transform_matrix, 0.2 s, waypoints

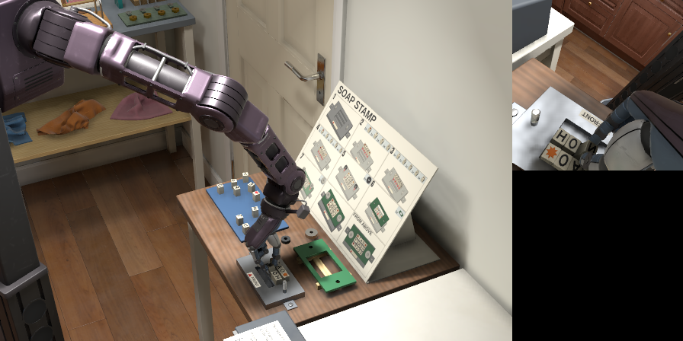R 270 -480 42, 10 -24 -97, -88 44 -20, 3, tips 12 28 104, 13 49 105, 5 38 53, -8 35 48, -18 34 44. Base. Camera -658 -1270 1140, 61 54 -57, 65 -76 -3
matrix: -0.471 -0.877 0.095 0.270 -0.866 0.439 -0.242 -0.480 0.170 -0.196 -0.966 0.042; gripper: 0.003; thumb: 0.012 0.028 0.104; index: 0.013 0.049 0.105; middle: 0.005 0.038 0.053; ring: -0.008 0.035 0.048; little: -0.018 0.034 0.044
base: 0.000 0.000 0.000

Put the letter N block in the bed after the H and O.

matrix: -0.463 -0.885 0.048 0.268 -0.869 0.442 -0.225 -0.481 0.177 -0.146 -0.973 0.040; gripper: 0.000; thumb: 0.014 0.039 0.101; index: 0.015 0.038 0.101
